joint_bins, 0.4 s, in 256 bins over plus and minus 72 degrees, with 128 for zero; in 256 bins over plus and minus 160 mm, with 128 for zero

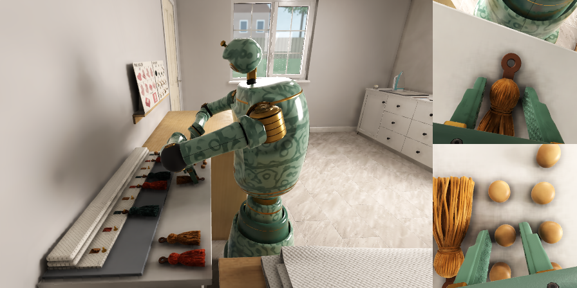R joints 69 51 -91 132 98 -131 25, 352 -253 798, 8 -33 -94, -97 -25 0, 34. L joints 83 8 -99 94 121 -96 119, 342 -30 797, -35 -3 -94, -8 100 0, 43. Torso joints 270. Base. Camera 272 896 1350, -4 -93 -37, -100 4 -1

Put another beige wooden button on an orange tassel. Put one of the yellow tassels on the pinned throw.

128 128 128 127 127 128 127 0 128 128 128 128 129 128 128 8 128 128 128 128
